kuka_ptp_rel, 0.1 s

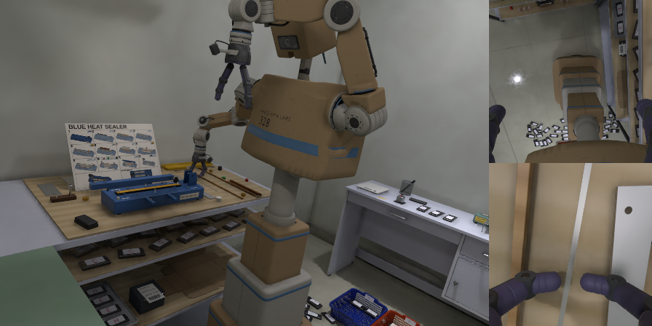R joints 129 136 -129 72 -71 -22 16, -1 -648 23, 0 0 -100, 96 27 0, 16, tips 0 -16 130, 0 16 131. L joints 158 -8 -130 81 -47 74 -87, 341 59 524, 0 0 -100, 0 -100 0, 126, tips 0 75 146, 0 -74 147. Torso joints 656. Base. Camera 898 845 600, -61 -75 -25, -79 59 15

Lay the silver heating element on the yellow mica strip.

R: PTP_REL {A1 0.94, A2 0.18, A3 -1.13, A4 -1.24, A5 1.07, A6 -0.08, A7 -0.34}
